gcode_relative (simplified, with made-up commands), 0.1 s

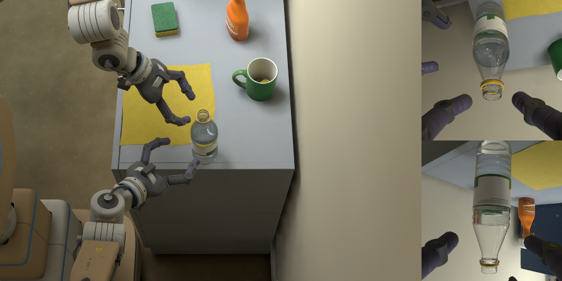R 453 122 161, 56 73 -41, -79 61 0, 67, tips 0 -42 146, 0 41 146. L 473 195 238, 58 -9 -81, 15 99 0, 40, tips 0 29 146, 0 -28 146. Camera 537 -410 1321, -1 44 -90, 100 0 -1

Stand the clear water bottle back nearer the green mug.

T1 G91 G1 X0.0 Y0.0 Z0.0 A0.0 B0.0 C0.0 S66.5
T2 G91 G1 X6.0 Y-0.3 Z-8.9 A0.0 B0.0 C0.0 S39.4
T2 M100 (thumb) 0.0 -1.4 -0.3
T2 M100 (index) 0.0 3.0 -0.4
